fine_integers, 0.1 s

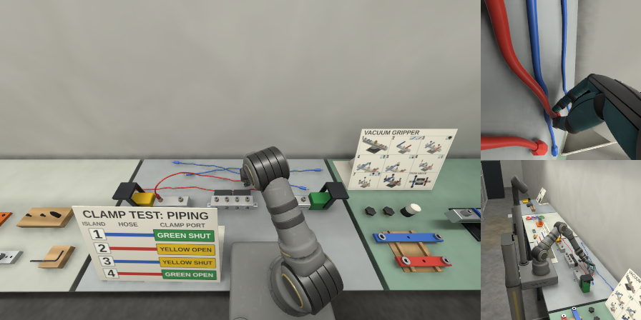R 484 -33 11, -23 -70 -68, 94 -33 1, 0, tips 4 30 104, 14 47 106, 6 37 54. Base. Camera 18 159 701, 66 0 -75, -1 -100 0
48400,-3316,1095,20470,14477,-8876,0,355,3037,10362,1381,4666,10571,555,3679,5391,0,0,0

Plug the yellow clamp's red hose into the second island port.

48534,-3344,1169,20475,14510,-8890,0,1579,5798,9086,1912,1978,9087,552,3723,5302,-13,11,1
